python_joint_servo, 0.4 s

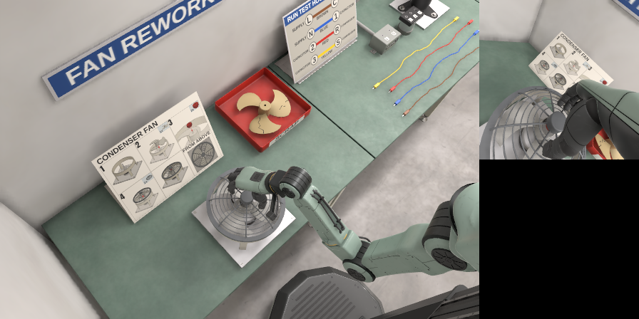R joints -15 5 127 1 -95 -2, 534 148 182, 0 0 -100, 95 30 0, 85, tips 19 3 149, 27 108 150, 5 108 150, -16 109 146. Torso joints 771. Base. Camera 204 535 1406, 33 -33 -89, -64 -77 5
arm.servo_j([-0.263, 0.093, 2.210, 0.026, -1.658, -0.036])
arm.gripper.move(0.085)
arm.move_thumb(0.019, 0.003, 0.149)
arm.move_index(0.027, 0.108, 0.150)
arm.move_middle(0.005, 0.108, 0.150)
arm.move_ring(-0.016, 0.109, 0.146)
torso.move(0.771)
base.move(0.000, 0.000, 0.000)

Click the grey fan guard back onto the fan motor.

arm.servo_j([-0.263, 0.156, 2.266, 0.026, -1.777, -0.032])
arm.move_thumb(0.019, 0.004, 0.149)
arm.move_index(0.027, 0.107, 0.150)
arm.move_middle(0.006, 0.108, 0.150)
